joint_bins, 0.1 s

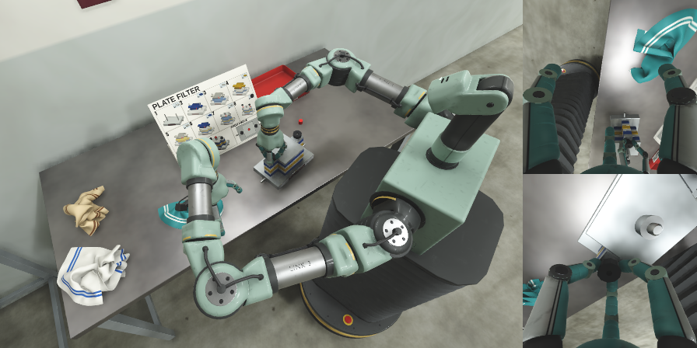R joints 99 2 -96 84 -113 104 47, 478 72 126, 0 -1 -100, -100 -4 0, 24, tips 0 -23 147, 17 12 146, -12 11 145. L joints 108 62 -92 105 -123 127 21, 447 362 210, 0 0 -100, 93 38 0, 142, tips 0 82 147, 71 -41 147, -71 -41 147. Torso joints 350. Base. Camera 83 548 913, 39 -41 -82, -77 -63 -5

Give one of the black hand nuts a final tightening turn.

128 128 128 128 128 128 128 16 128 128 128 128 128 128 127 128 129 128 128 128 128 128 128 128 255 128 128 128 128 128 128 128 128 128 128 128 128 128
